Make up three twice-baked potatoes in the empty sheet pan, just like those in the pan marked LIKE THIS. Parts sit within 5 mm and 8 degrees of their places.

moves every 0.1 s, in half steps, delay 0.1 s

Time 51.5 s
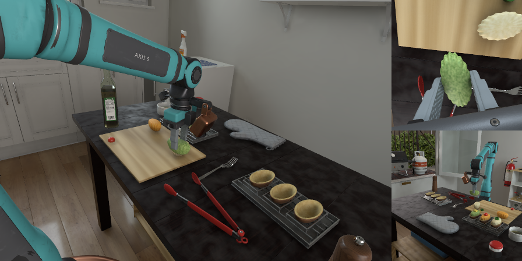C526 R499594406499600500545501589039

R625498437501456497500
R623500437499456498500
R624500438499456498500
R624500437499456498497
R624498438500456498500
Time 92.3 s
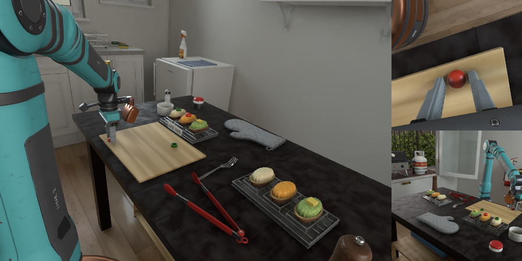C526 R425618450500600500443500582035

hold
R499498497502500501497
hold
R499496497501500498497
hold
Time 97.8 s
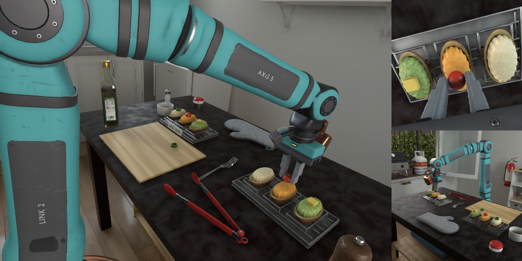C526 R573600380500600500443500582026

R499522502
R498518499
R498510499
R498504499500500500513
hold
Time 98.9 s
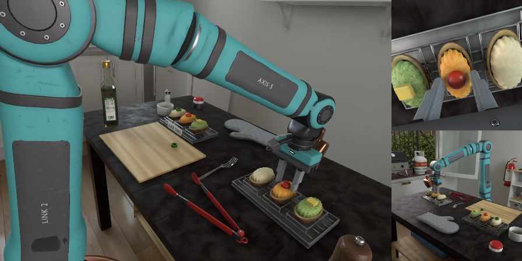C526 R573603380500600500443500582039

R466444525
R439448545
R417462564
R402480578
R397490582500500500503
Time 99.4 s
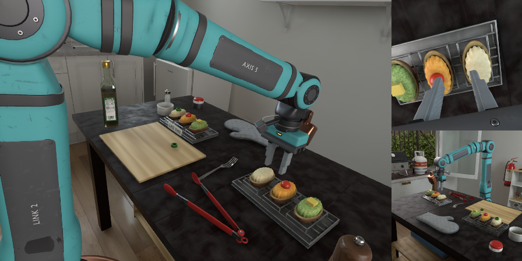C526 R561594390500600500443500582039

R394496582
R395496581
R394498582
R394498582
R394498582
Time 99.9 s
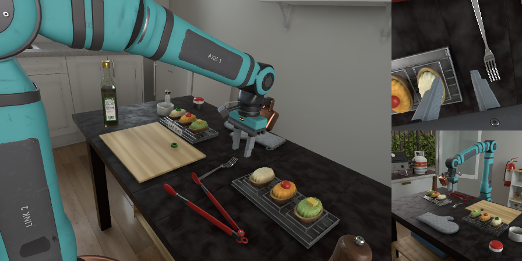C526 R539594408501600499443501582042

R395500581
R394500580
R394500580
R394498582
R394498582
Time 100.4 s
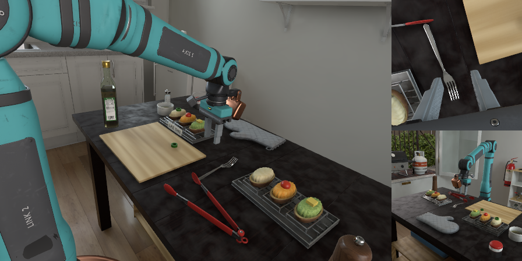C526 R517594425501600499443501582042

R396500584
R395504581
R398518580
R403534574
R422554560
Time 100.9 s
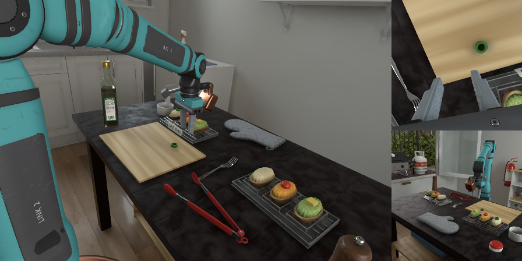C526 R495596443501600500443501582042

R443566543
R467562523
R483548510
R494526501
hold
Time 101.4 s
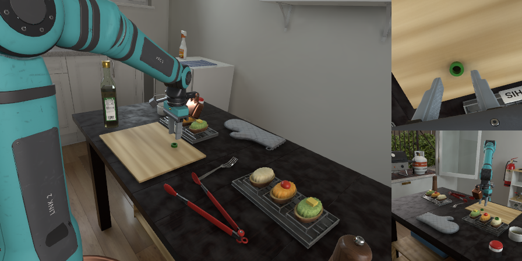C526 R487608449500600500443500582042

hold
hold
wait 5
R501510496
R502524497500500500497
R502538497
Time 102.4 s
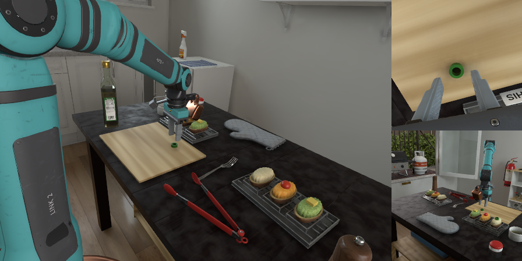C526 R487610448500600500443500582040

R499540497500500500497
R499534497
R499526497503500499497
R499516497
R499508497500500500497
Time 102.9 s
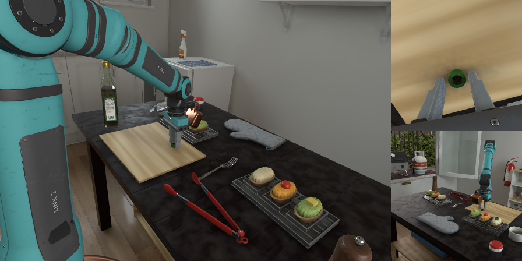C526 R488617448500600501443500582034

R499500497500500500500
hold
hold
R498498499500500500497
R498498499
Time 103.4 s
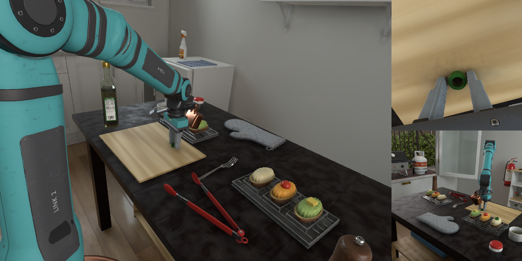C526 R488618448500600500443500582028

R498498499500500500497
hold
R499496497500500500497
hold
R499490497
R499480497
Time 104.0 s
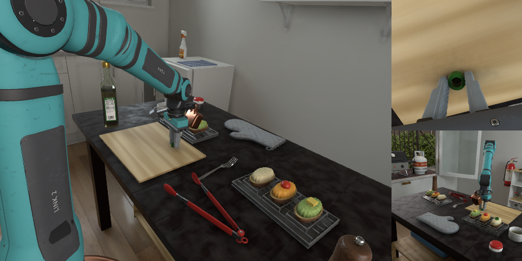C526 R488617448500600500443500582025

R501456496
R503430495
R517406485
R538392473
R565402452
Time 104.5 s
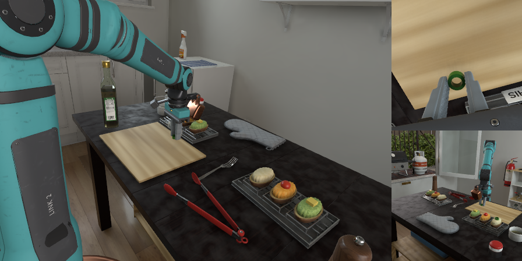C526 R490603447500600500443500582025

R587426438
R603454425
R610476418
R614490416
R616498417
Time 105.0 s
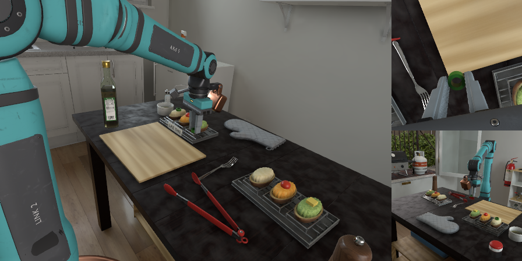C526 R511593432499600501443499582025

R616500417
R617500415
R617500415
R617500415
R616500417
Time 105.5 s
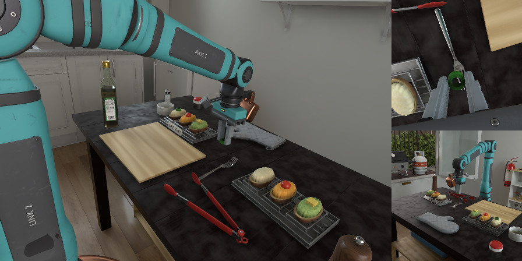C526 R533593416499600501443499582025

R616502417
R609506420
R602514427
R580520441
R553524462
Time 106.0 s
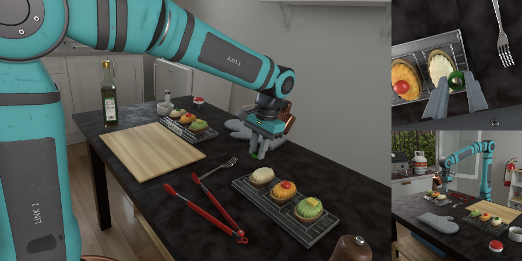C526 R558595399499600501443499582025

R526522479
hold
hold
hold
hold
hold
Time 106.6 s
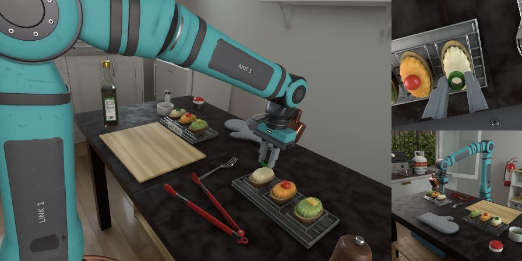C526 R562598396500600500443500582025

hold
hold
R499498502
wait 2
R498498499
hold
R498500499
R498508499
R498516499
R498524499
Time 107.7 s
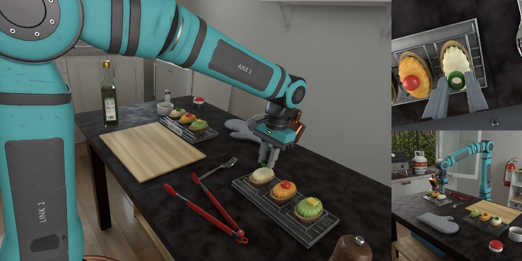C526 R562599396500600500443500582025

R498526499
R498524499
R498516499
R500510500
R500504500500500500514
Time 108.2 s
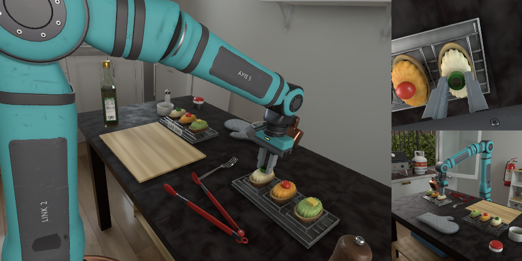C526 R562604396500600500443500582025

hold
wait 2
R498496499
R498488499
R497474498
R493450495
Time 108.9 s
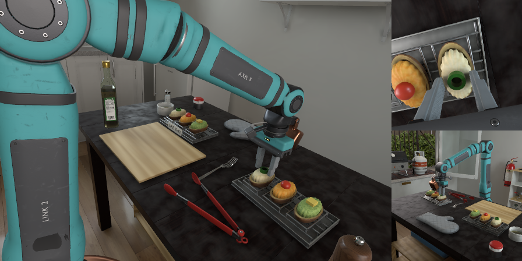C526 R562604396500600500443500582039

R487426494501500498540
R476406486501500498540
R462400478500500500540
R448410469500500500540
R441428466500500500526
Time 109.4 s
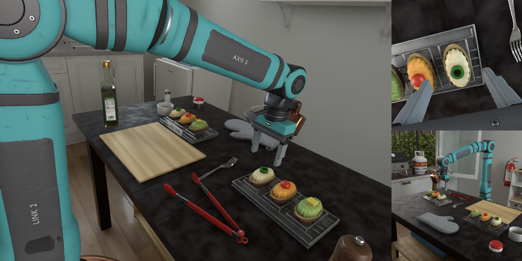C526 R557587394500600500443500582093

R448454469
R460474477
R479488488
hold
hold
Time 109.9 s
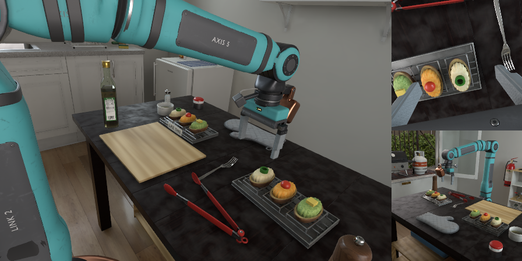C526 R549580389500600501443500582110

hold
hold
hold
hold
hold
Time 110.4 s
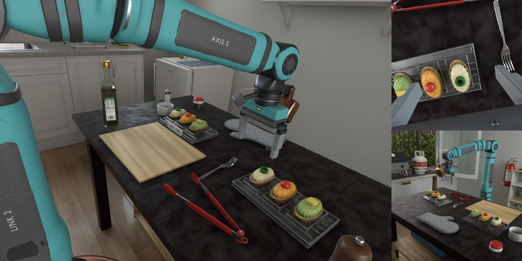C526 R549579389500600500443500582110

hold
hold
hold
hold
hold
